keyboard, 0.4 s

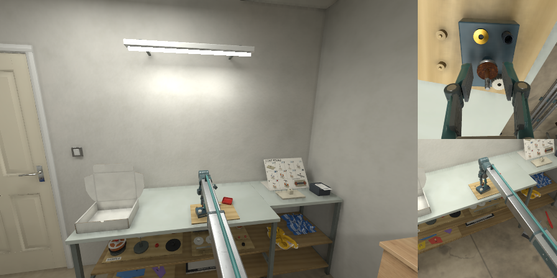R -37 684 1053, 0 100 -1, 42 0 -91, 39. Base. Camera 765, 0 18 98, 100 0 0

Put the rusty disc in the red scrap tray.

> x17
